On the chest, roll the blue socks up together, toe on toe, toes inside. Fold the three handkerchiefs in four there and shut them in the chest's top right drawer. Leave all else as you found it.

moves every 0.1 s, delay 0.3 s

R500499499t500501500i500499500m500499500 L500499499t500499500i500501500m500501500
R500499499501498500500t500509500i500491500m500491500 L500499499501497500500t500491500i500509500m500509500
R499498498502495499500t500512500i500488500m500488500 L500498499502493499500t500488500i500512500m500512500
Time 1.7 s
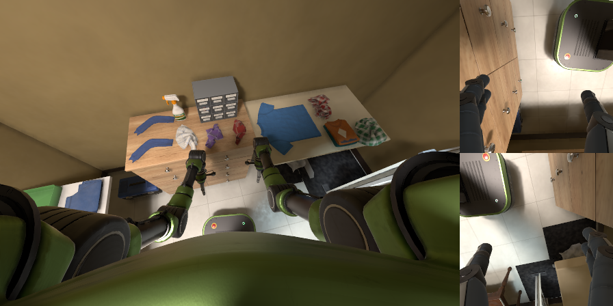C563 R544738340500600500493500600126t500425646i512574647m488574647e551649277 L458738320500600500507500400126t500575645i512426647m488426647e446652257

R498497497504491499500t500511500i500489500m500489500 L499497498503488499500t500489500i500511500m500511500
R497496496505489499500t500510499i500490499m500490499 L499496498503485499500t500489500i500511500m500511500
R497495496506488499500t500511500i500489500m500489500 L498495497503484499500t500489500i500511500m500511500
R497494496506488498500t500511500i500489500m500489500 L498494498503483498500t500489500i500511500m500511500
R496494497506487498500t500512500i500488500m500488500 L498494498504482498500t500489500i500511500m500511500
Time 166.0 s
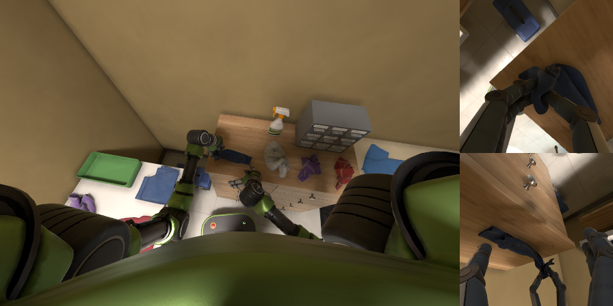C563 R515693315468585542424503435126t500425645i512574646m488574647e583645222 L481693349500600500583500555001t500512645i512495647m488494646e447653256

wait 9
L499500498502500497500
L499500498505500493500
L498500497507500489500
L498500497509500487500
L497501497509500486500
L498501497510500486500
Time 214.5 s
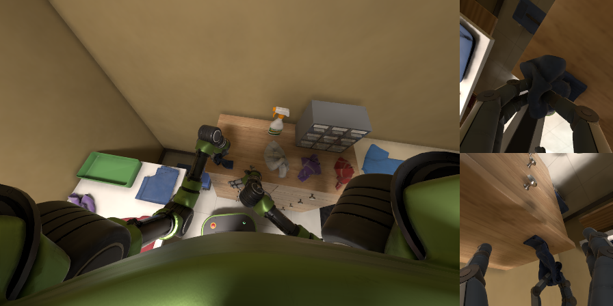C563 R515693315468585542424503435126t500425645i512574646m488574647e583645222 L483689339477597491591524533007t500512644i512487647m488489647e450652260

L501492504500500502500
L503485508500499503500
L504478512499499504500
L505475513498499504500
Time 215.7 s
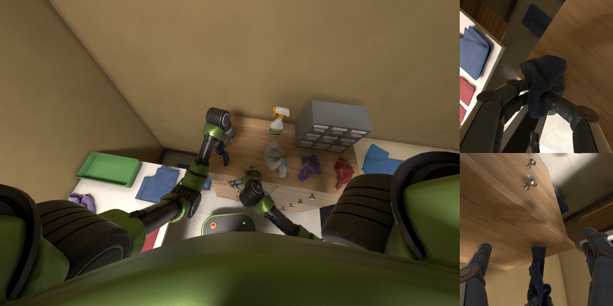C563 R515693315468585542424503435126t500425645i512574646m488574647e583645222 L487676349469594487588534534007t500512644i512487647m488489647e457647274

L505500528499500506500
L504500529499500506500
L503500530499500506500
L503500531498500505500
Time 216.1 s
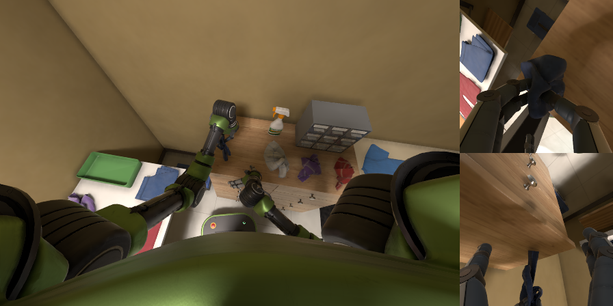C563 R515693315468585542424503435126t500425645i512574646m488574647e583645222 L489676358462591485585540533007t500512644i512487647m488489648e461642283

L502500531498500505500
L502500531498500505500
L501501531499500505500
L501501530499500505500
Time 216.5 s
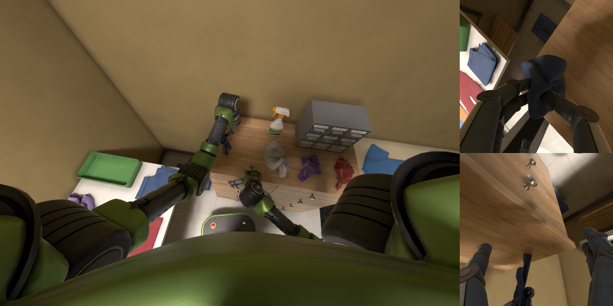C563 R515693315468585542424503435126t500425645i512574646m488574647e583645222 L491676367457588483583547532007t500512644i512487647m488489648e466636292

L500502529499501504500
L500501527499501504500
L500501519
hold
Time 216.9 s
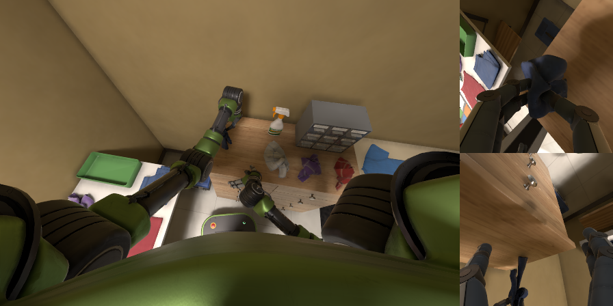C563 R515693315468585542424503435126t500425645i512574646m488574647e583645221 L491676377452585481580552531007t500512644i512487647m488489648e469627302

L499499503
hold
hold
hold
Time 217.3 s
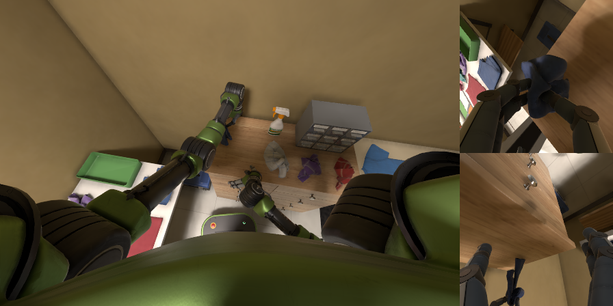C563 R515693315468585542424503435126t500425645i512574646m488574647e583645221 L491677383449584480578555530007t500512644i512487647m488489648e472618309

hold
hold
L492499500
L484499500500501500500
L477499501
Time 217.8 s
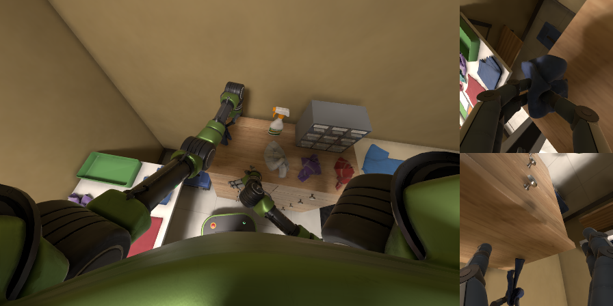C563 R515693315468585542424503435126t500425645i512574646m488574647e583645221 L491677384449584481578554530007t500512644i512487647m488489648e472618309

L474500501500502500500
L473500502
L473499502500502501500
L473499502500502501500
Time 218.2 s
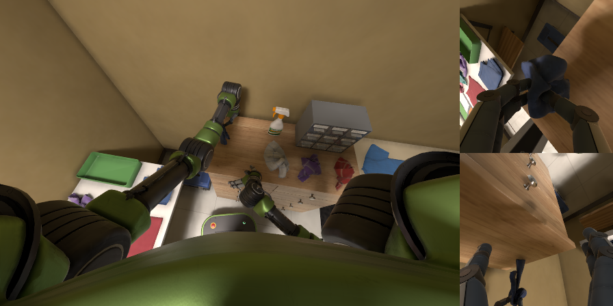C563 R515693315467585542424503435126t500425645i512574646m488574647e583645221 L487677384449584481579554529007t500512644i512487647m488489648e470619309

L473499502500503500500
L472500501
L473499501500503500500
L472499501
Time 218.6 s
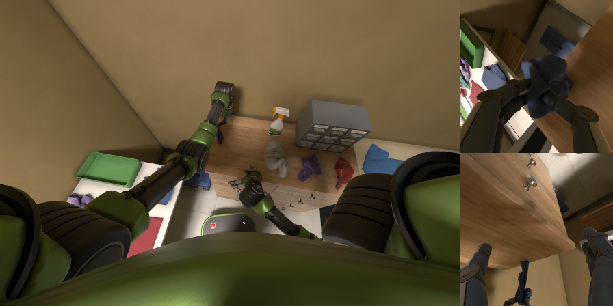C563 R515693315468585542424503435126t500425645i512574646m488574647e583645221 L479677385448584482579555528007t500512644i512487647m488489648e466621308

L473500501500502500500
L471504501500502499500
L471509501500503498500
L471515501501503497500
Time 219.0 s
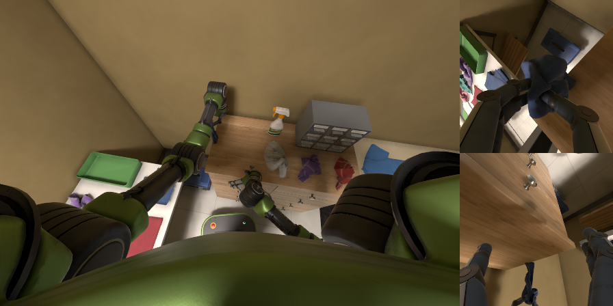C563 R515693315468585542424503435126t500425645i512574646m488574647e584645221 L470677386448584484580554525007t500512644i512487647m488489648e462624308

L474520500501503497500
L481525499501502497500
L488527499501502497500
L495531499501502497500
